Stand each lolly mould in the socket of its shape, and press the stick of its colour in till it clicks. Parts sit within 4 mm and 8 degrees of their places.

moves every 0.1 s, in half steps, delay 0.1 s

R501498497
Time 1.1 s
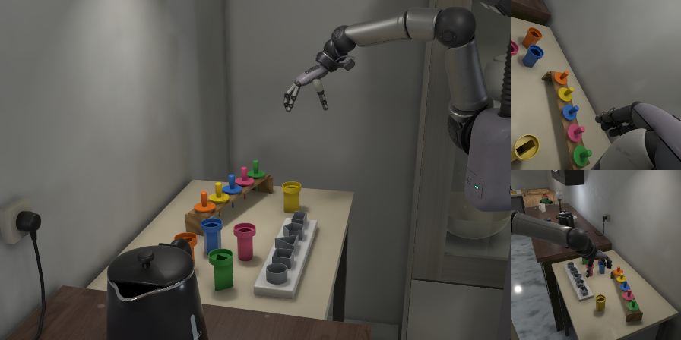C520 R532592618500600500400500493081t513490603i518589604m503590605r489590602e611536575

R501500497
Re498492501
Re496482501
Re495472504
Re494464507
Re492456507
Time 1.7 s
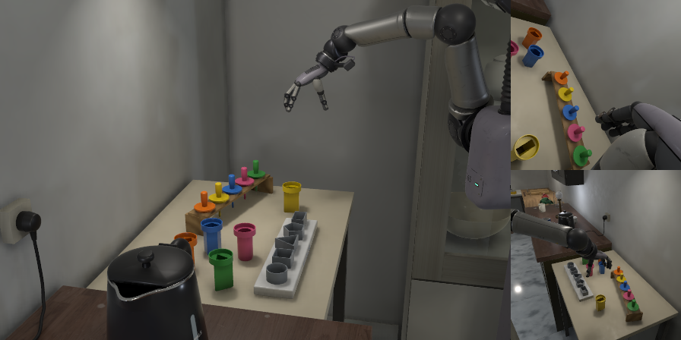C520 R532592618500600500400500493081t513490603i518589604m503590605r489590602e610534575

Re491450510
Re489448511
Re488448513
Re488450513
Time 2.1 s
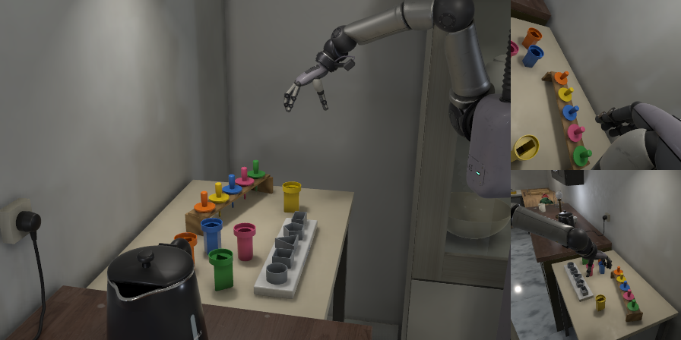C520 R532592618500600500400500493081t513490603i518589604m503590605r489590602e609527576

Re488454513
Re490462513
R501498497
Re496482506
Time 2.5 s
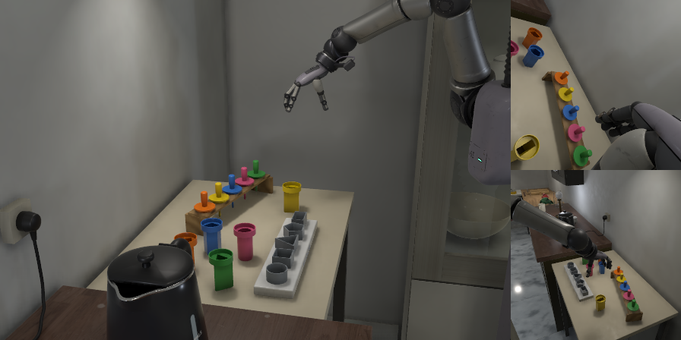C520 R532592618500600500400500493081t513490603i518589604m503590605r489590602e607519578

hold
hold
hold
hold
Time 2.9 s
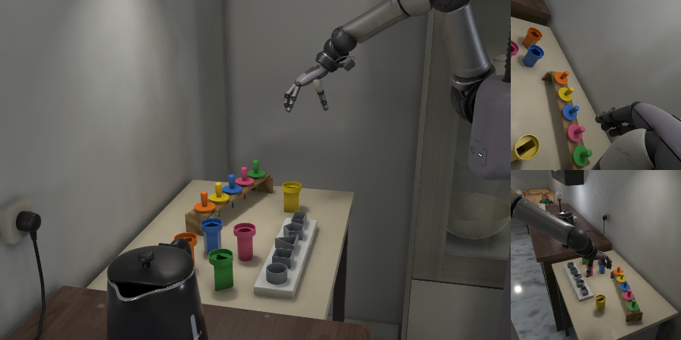C520 R532592618500600500400500493081t513490603i518589604m503590605r489590602e607517579

B500501500
B504507501
B511519502
B518533504
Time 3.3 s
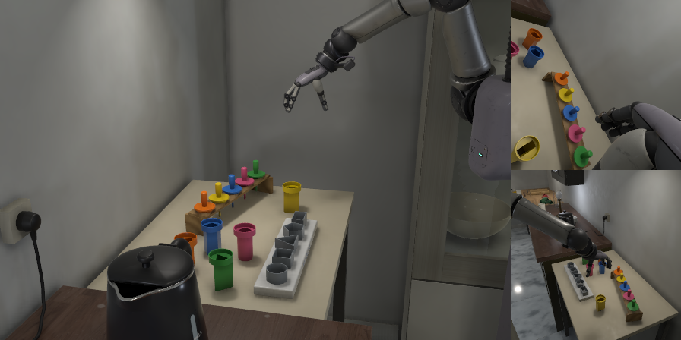C520 R532592616500600499400500493081t513490603i518589604m503590605r489590602e606517578

B523544505
B526550506
R499498496 B528551506
B526548506
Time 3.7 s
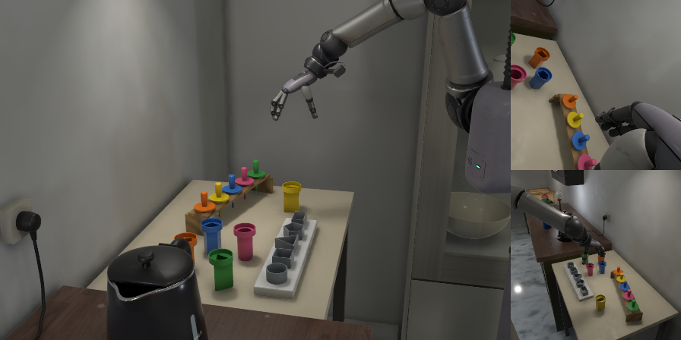C520 R521592593500600500400500491081t513490603i518589604m503590605r489590602e599517559

B522541505
B516530504
B509517503
hold
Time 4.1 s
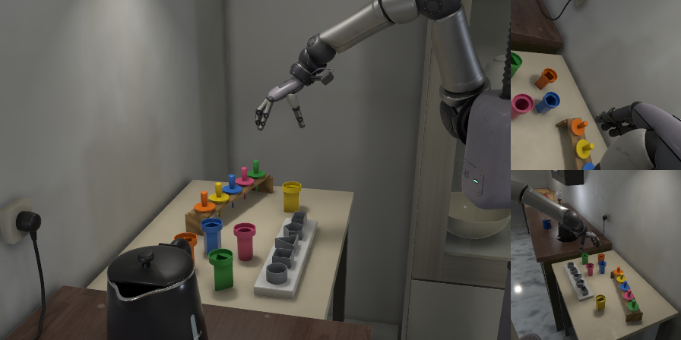C520 R513592574500600500401500490081t513490603i518589604m503590605r489590602e590517540

hold
hold
hold
hold
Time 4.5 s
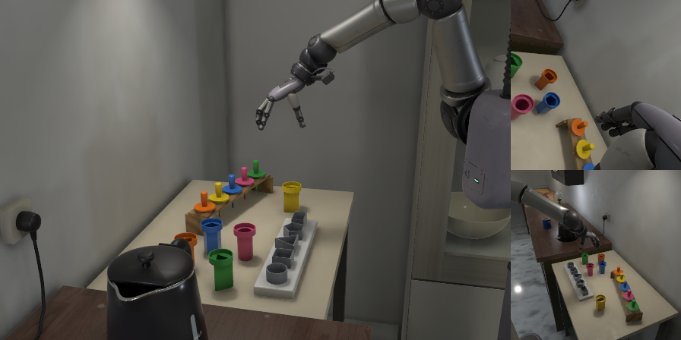C520 R514592576500600499401500490081t513490603i518589604m503590605r489590602e589517539

hold
hold
hold
hold
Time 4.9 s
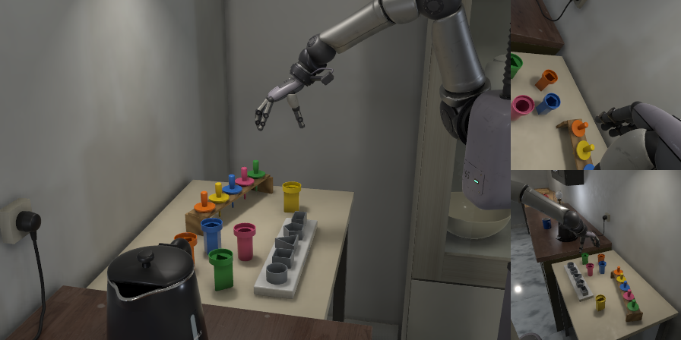C520 R513592575500600500401500490081t513490603i518589604m503590605r489590602e589517539

hold
hold
Rr500499500
Ri501500500r500485501
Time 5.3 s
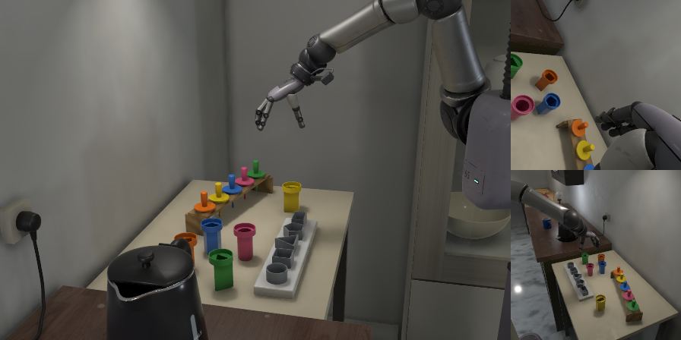C520 R513592575500600500401500490081t513490603i518589604m503590605r489590602e589517539

Ri502500500m501500500r501459492
Rm502500500r502448467
Rr502463457
Rr502485467
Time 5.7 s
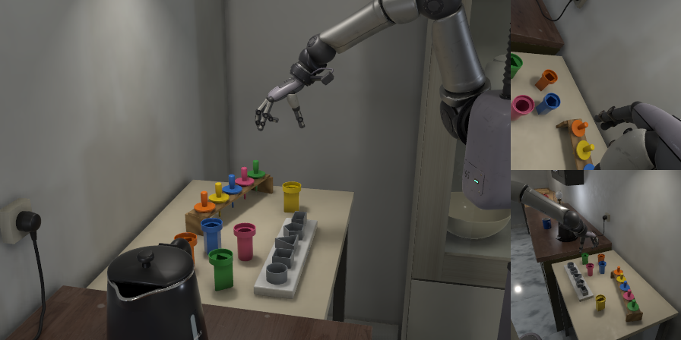C520 R513592575500600500401500490081t513490603i520589604m505590605r491539582e589517539

hold
Rr500499494
R502500499t500503501i500495501m500497500r500501496
R504512511500498500500t500511501i500492501m500488500
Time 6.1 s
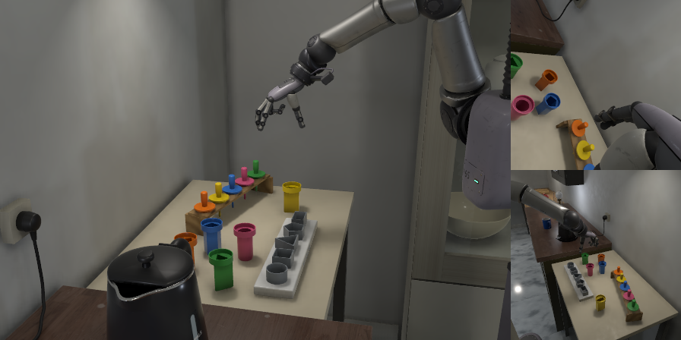C520 R513592575500600500401500490081t513489603i520589604m505590605r492533558e589517539

R508526527500494500500t500511501m500488500
R513548551500490500500t500505500i500495500m500495500r500500499
R516566569500486500500t500503500i500495500m500497500
R519580583500486500500t500509501i500495501m500495500r500500499e470508610
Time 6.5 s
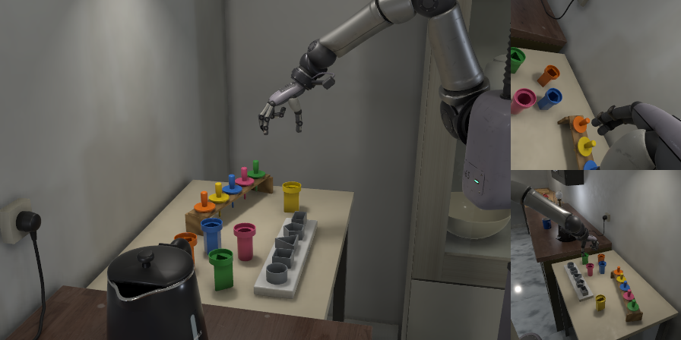C520 R514596579500600500401500486067t513500605i520580605m505579605r492534556e588516544

R521588586500484500500t500502500i500498500m500498500e467518618
R522592588502484499500t500512500i500494500m500495500r500500499e468528620
R523596586502482499500t500497499i500500499m500501500r500500501e470538621
R522598584503482501500r500500501e471548619
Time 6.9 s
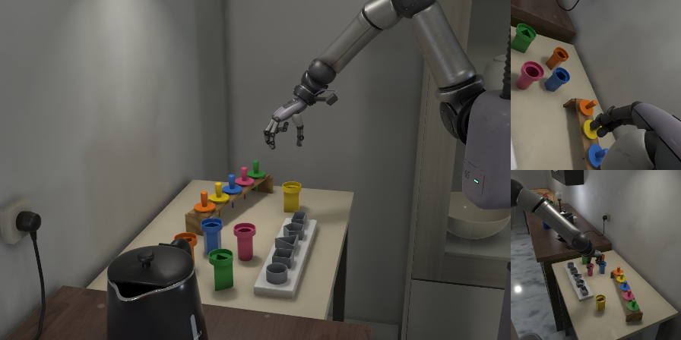C520 R517610593500600499403500478053t513508605i520574606m505574605r492534555e583518562

R521600582501482502500
R520602574501484502500
R518602564500484500500t500499500
R514590546502486499500
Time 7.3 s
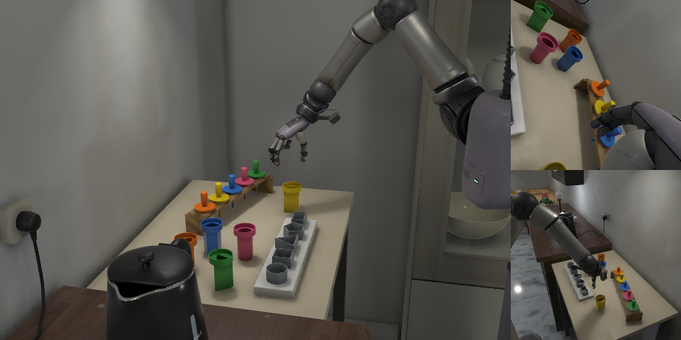C520 R520626606500600500405500468061t513502604i520576605m505576605r492534556e579527580

R509572529502490499500
R505546513
hold
R502510499500498500500
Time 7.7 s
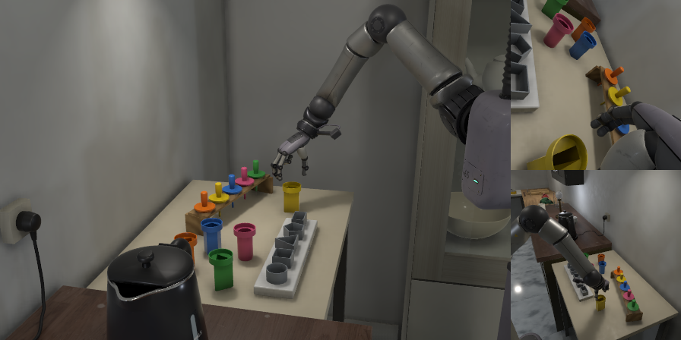C520 R522637611500600500407500463062t513502604i520576605m505576605r492534556e577535591

hold
hold
R501498497
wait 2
R501496497
R503496497
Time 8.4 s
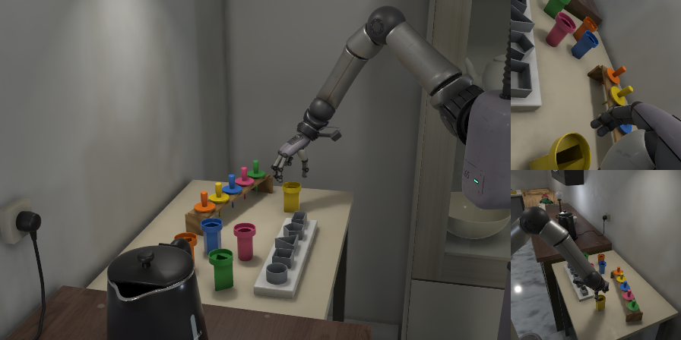C520 R522638611500600500407500462062t513502604i520576605m505576605r492534556e576536592

Re498498494
hold
R501498497
hold
hold
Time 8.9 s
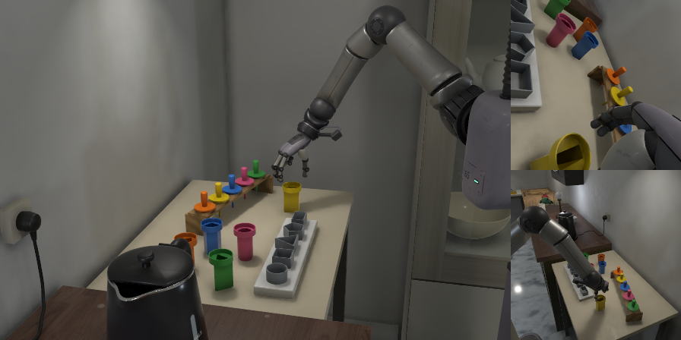C520 R522638611500600500407500462062t513502604i520576605m505576605r492534556e576536591

R499508498
R499518498
R500526500
R498530501t500505500i500494500m500496500
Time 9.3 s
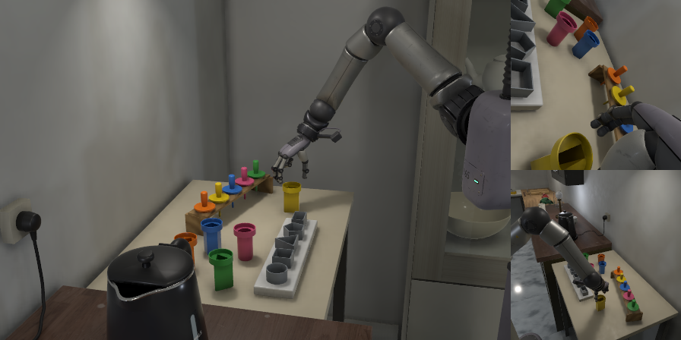C520 R522640611500600500407500462062t513502604i520576605m505576605r492534556e576537592

R500530500t500506500m500495500
R499528498t500506500i500494500m500495500
R499520498t500505500i500494500m500495500
Rt500505500i500494500m500495500
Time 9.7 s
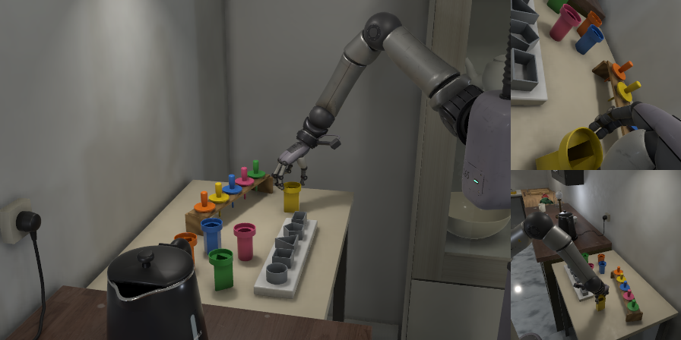C520 R522644611500600500407500462050t513507604i520570605m505571605r492534556e575540594

Rt500500501i500500501m500495500
Ri500501500m500495500
Rt500505500i500498500m500499500
R502498499501498502500t501512499i500495499m500498499r500500498
R501484497501486502500t501517498i500492500m500495499
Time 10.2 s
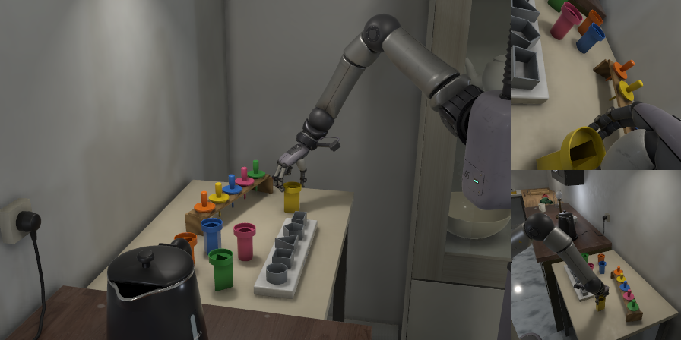C520 R521645611500600500407500462048t513507605i520569605m505567606r492534556e575541595

R500470496500472500500i499492499m500493498r500500497
R501456491500460500500i499491499m500492498
R502454484500454500500t501515498r500500498e485488474
R504454477500452500500m500493499r500500498
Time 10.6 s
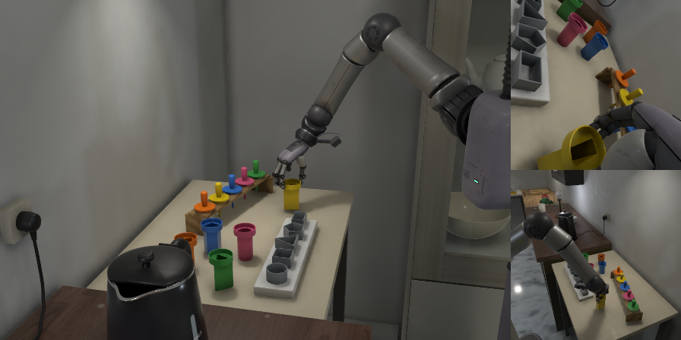C520 R521642611500600500412500452045t513510605i520568605m505567605r492534553e574540594

R505458470500450500500r500500498
R506462466500450500500
R506466459500450500500r500500498
R506472455499450498500
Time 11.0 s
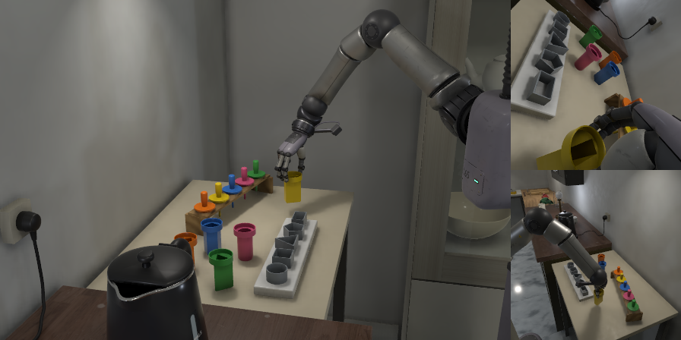C520 R522635607499600500428500430045t513509605i520568605m505567605r492534551e573538590

R505474453502450499500
R505478453502450499500r500501498
R506482450500450500500
R506484450500450500500e484498476
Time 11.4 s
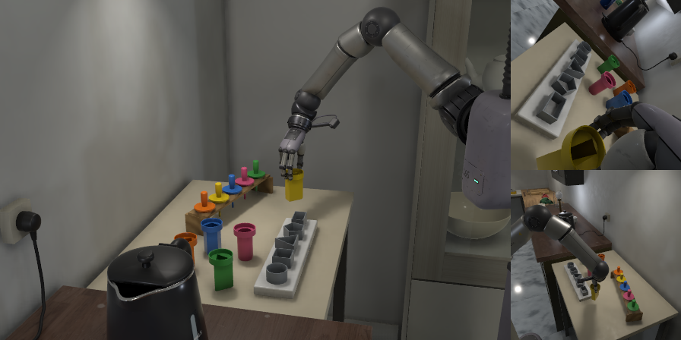C520 R523631600500600500450500414045t513509605i520568605m505567605r492534549e572536587

R506486448500450500500
R506488448499452498500r499501499
R506490448499452498500
R506490448500450500500
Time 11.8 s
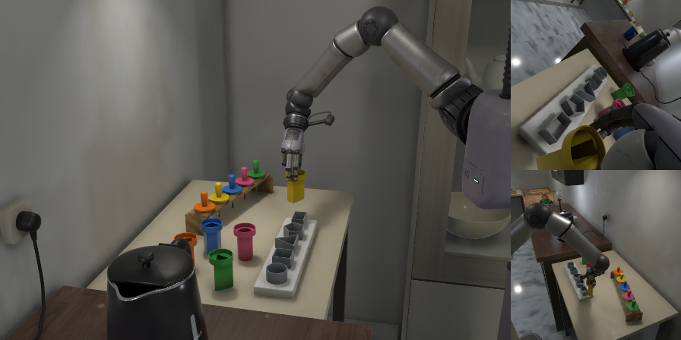C520 R523629593500600500475500403045t513509605i520568605m505567605r492535547e570536583

R506492448500450500500
R507496448500450500500
R507500448500452500500
R506510455500452500500e479512474
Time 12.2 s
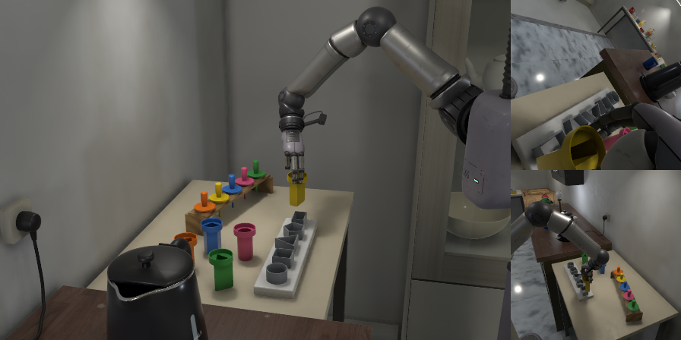C520 R524628585500600500501500400045t513509605i520568605m505567605r491536547e568536580

R504516462500456500500e476516477
R503516475500468500500e481516484
hold
hold
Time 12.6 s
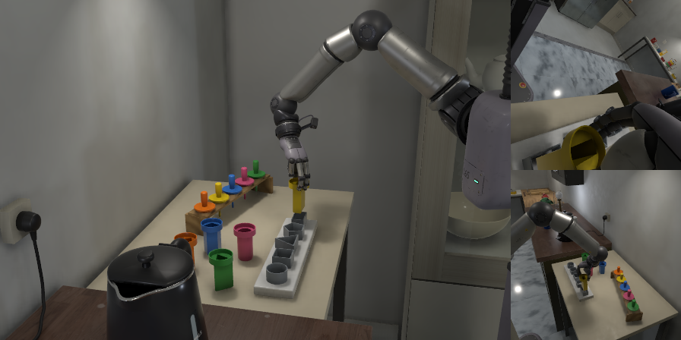C520 R524630579500600500525500403045t513509605i520568605m505567605r491536547e565537576

hold
hold
hold
R503508497
R503520497499500503500
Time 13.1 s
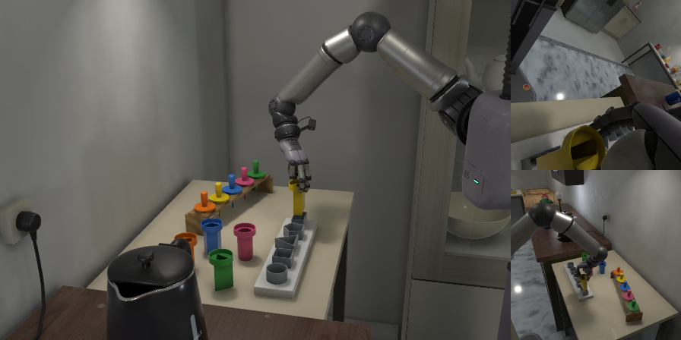C520 R525631578500600500528500404045t513509605i520568605m505567605r491536547e564538576

R504530499
R504536499
R502538499
R501536497
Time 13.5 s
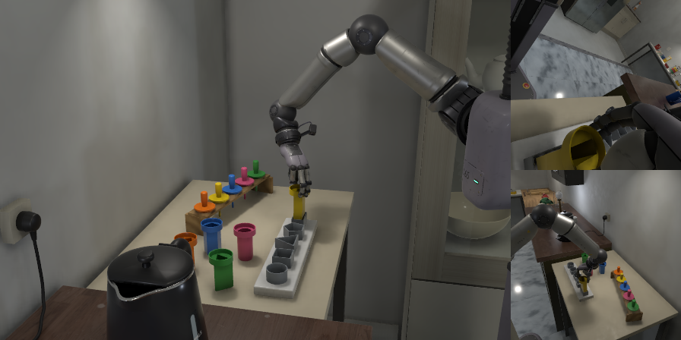C520 R525635578499600500528500404045t513509605i520568605m505567605r491536547e563540577

R501526497
hold
hold
hold
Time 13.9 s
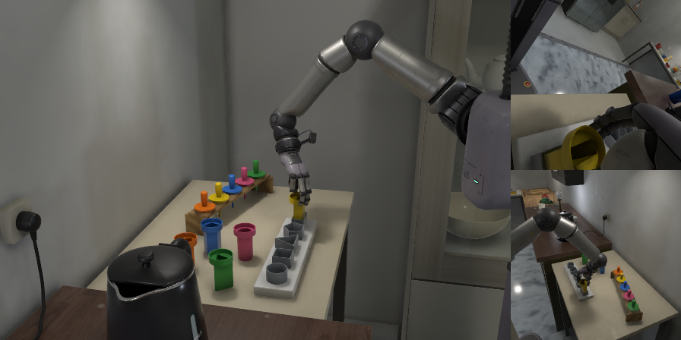C520 R525640578499600499528500404045t513509605i520568605m505567605r491536547e562543578

Rt500512499i500494500m500495499
R502498499t500504500i500498500m500498500
R502496499t500499500i500501500m500501500
R499492498t500498500i500502500m500502500
R494480496500508500500t500497500i500503500m500503500
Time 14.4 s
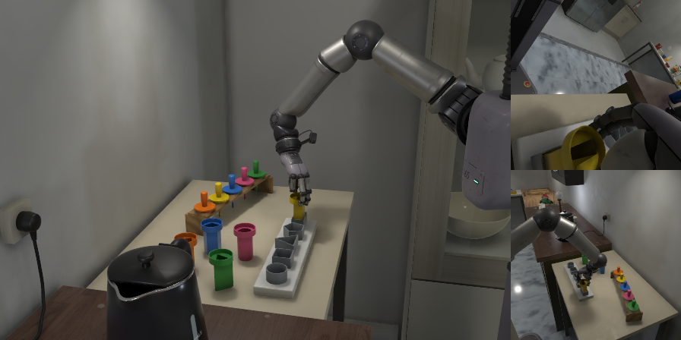C520 R525640578499600499528500404048t513508605i520569605m505568605r491536547e562543578

R486468491500518500500t500499500i500501500m500501500
R464466480500530500500t500495500i500505500m500506500r500500501e502486484
R443470469500538500500i500506500m500507500r500499504e493496477
R425480461500544500500r501498505
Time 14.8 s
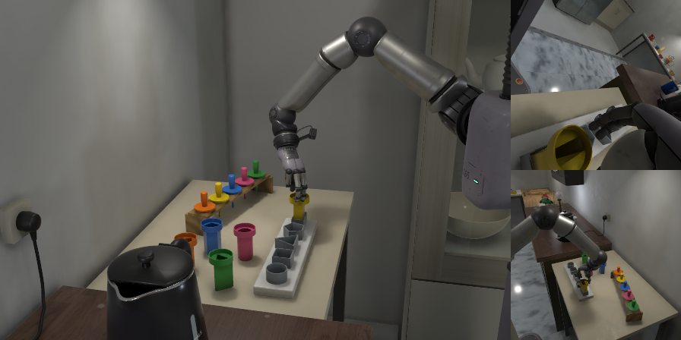C520 R522636576499600500518500402056t513504605i520573605m505573605r491536547e563541577

R415488458500548500500r501498506
R412494457500548500500
R412494457500548500500r500500503
R414496456500548500500
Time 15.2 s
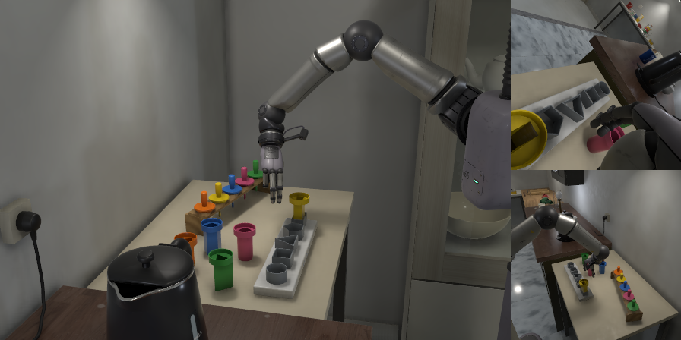C520 R508634570500600500493500400062t513502605i520576605m505577605r492534554e560542574

R414498456500550500500e476522466
R413498454498550501500r500500501e475524465
R413500454498550501500
R412502455501548502500
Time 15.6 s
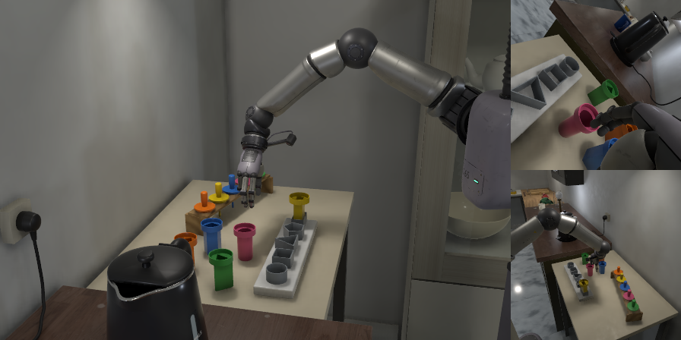C520 R494634564500600500467500406062t512502605i520577605m505577605r492534555e556546569

R412504457501548502500
R414506456501548502500
R417510457498548501500
R427516462498544501500
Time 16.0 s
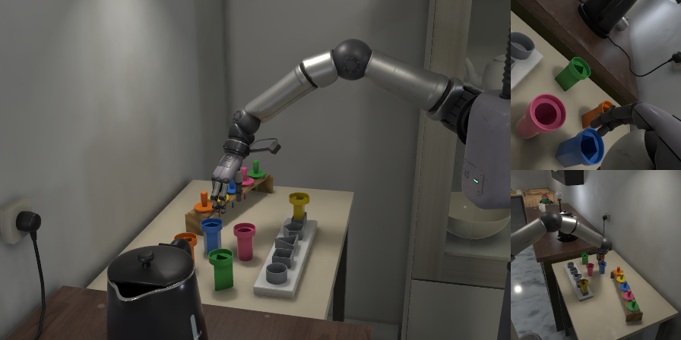C520 R480635557500600500443500418062t512502605i520577605m505577605r492534555e552551563

R443520469500536500500
R464516480501524502500
hold
hold
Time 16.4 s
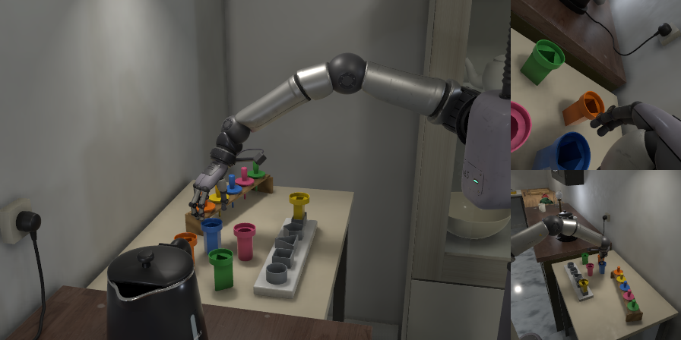C520 R471638553501600500429501429062t512502605i520577605m505577605r492534555e549558558

hold
hold
R501508497500500500500
R502518499
R502526499
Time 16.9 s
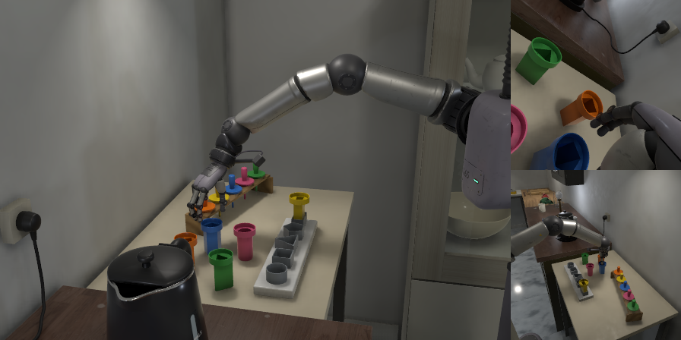C520 R471638553500600500428500430062t513502605i520577605m505577605r492534555e549559558

R502530499t500503500i500496500m500496500
R504530499t500504500i500495500m500495500
R504528499t500504500i500495500m500495500
R502518499t500504500i500495500m500495500
